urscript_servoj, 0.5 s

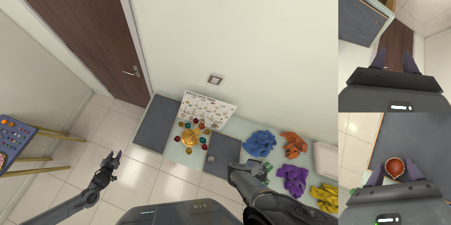R joints 11 7 99 50 47 -67 -56, 42 -507 39, -4 31 -95, 99 12 0, 62. L joints -17 68 -63 110 38 -28 58, 273 361 216, 67 0 -74, 0 100 0, 47. Torso joints 747. Base. Head -6 69. Camera 216 -6 1054, 36 -4 -93, -10 -99 0
servoj([0.1993, 0.1231, 1.7351, 0.8722, 0.8125, -1.1612, -0.9744]) # right
rq_move(88) # right
servoj([-0.2950, 1.1811, -1.0922, 1.9244, 0.6593, -0.4825, 1.0139]) # left
rq_move(127) # left
set_torso([0.747])
set_base([0.000, 0.000, 0.0000])
set_head([-0.1006, 1.1999])

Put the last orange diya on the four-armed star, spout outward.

servoj([0.2003, 0.1210, 1.7365, 0.8744, 0.8109, -1.1587, -0.9735]) # right
rq_move(191) # right
set_head([-0.0976, 1.1996])
